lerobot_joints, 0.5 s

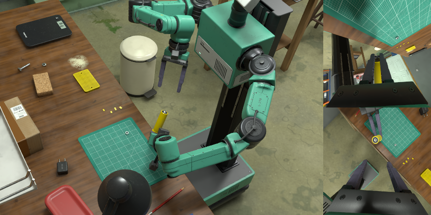R joints 94 20 -65 103 -94 100 41, 366 56 201, 26 23 -94, 65 -76 0, 60. L joints 67 47 -68 61 -59 96 60, 466 143 75, -28 -68 -67, 79 -57 25, 14. Torso joints 736. Camera 991 853 1236, -40 -53 -75, -85 52 9
{"right_j1.pos": 93.6, "right_j2.pos": 20.1, "right_j3.pos": -64.6, "right_j4.pos": 102.9, "right_j5.pos": -94.3, "right_j6.pos": 100.1, "right_j7.pos": 40.5, "right_grip.pos": 75, "left_j1.pos": 67.1, "left_j2.pos": 47.2, "left_j3.pos": -68.1, "left_j4.pos": 60.5, "left_j5.pos": -58.9, "left_j6.pos": 96.0, "left_j7.pos": 60.0, "left_grip.pos": 17, "t1.pos": 736.0}

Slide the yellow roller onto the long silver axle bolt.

{"right_j1.pos": 93.6, "right_j2.pos": 20.1, "right_j3.pos": -64.6, "right_j4.pos": 102.8, "right_j5.pos": -94.3, "right_j6.pos": 100.1, "right_j7.pos": 40.5, "right_grip.pos": 75, "left_j1.pos": 77.5, "left_j2.pos": 35.0, "left_j3.pos": -72.4, "left_j4.pos": 48.8, "left_j5.pos": -71.2, "left_j6.pos": 96.1, "left_j7.pos": 45.3, "left_grip.pos": 0, "t1.pos": 736.1}
